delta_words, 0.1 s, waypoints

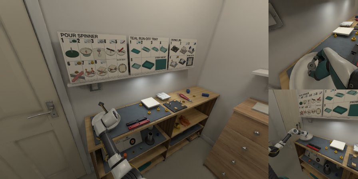R -207 518 599, -64 67 39, 53 1 85, 17, tips 15 24 124, 15 66 125, 7 45 63, -10 43 56, -22 41 51. Base. Head -38 24. Camera 618, 1 44 90, 100 -2 0

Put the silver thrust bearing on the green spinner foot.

R down 3 cw 1 close 14t501514496i502486496m500500501r501499501l501499501 B499500501
